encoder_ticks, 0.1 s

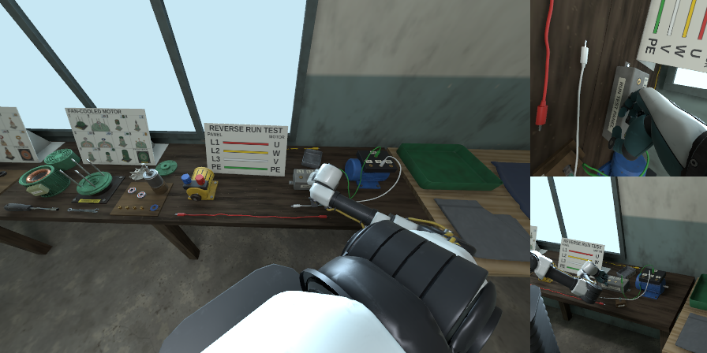R joints -22 51 109 14 -66 -4, 322 -529 883, -19 -63 -75, 91 16 -37, 8, tips 17 30 106, 18 63 108, 6 43 74, -10 40 66, -21 39 59. Torso joints 427. Base. Head -33 49. Camera 57 -48 1526, 55 -35 -76, -54 -84 0
1798,2628,3292,2207,1296,2007,8,17,30,106,18,63,108,6,43,74,-10,40,66,-21,39,59,427,0,0,2048,1677,2606

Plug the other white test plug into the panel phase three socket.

1769,2636,3294,2207,1357,2134,9,17,30,106,18,63,108,6,44,74,-10,40,66,-21,39,59,427,0,0,2048,1677,2606
